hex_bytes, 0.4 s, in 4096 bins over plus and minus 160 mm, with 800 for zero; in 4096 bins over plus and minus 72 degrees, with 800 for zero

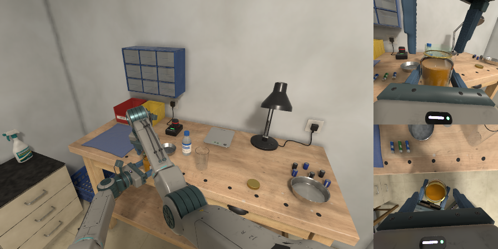R -165 498 649, 7 98 20, 94 1 -34, 88. L -157 561 660, 69 0 72, 72 0 -69, 66. Camera 676, 0 47 88, 100 0 0

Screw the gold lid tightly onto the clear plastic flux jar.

A0FA946F28A07F59274BA8028007FB8008008007C8
